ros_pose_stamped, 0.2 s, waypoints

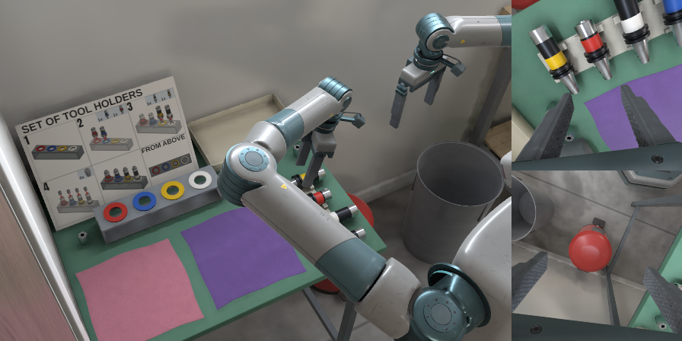R 526 -284 208, 0 0 -100, 0 100 0, 128. L 589 45 146, 7 19 -98, -87 49 3, 63. Base. Camera -102 800 1366, 49 -42 -77, -64 -77 1
right_pose: {position: {x: 0.5263, y: -0.2844, z: 0.2085}, orientation: {x: 0.000, y: -1.000, z: 0.000, w: 0.001}}
right_gripper: {position: 0.1280}
left_pose: {position: {x: 0.5890, y: 0.0448, z: 0.1458}, orientation: {x: -0.499, y: 0.861, z: 0.063, w: 0.078}}
left_gripper: {position: 0.0630}
base: {forward: 0.0000, left: 0.0000, turn_left: 0.000}

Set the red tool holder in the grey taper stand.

right_pose: {position: {x: 0.5263, y: -0.2847, z: 0.2082}, orientation: {x: 0.000, y: -1.000, z: -0.001, w: 0.001}}
left_pose: {position: {x: 0.5684, y: 0.0145, z: 0.1198}, orientation: {x: -0.583, y: 0.804, z: 0.073, w: 0.091}}
left_gripper: {position: 0.0570}
base: {forward: 0.0000, left: -0.0001, turn_left: -0.001}
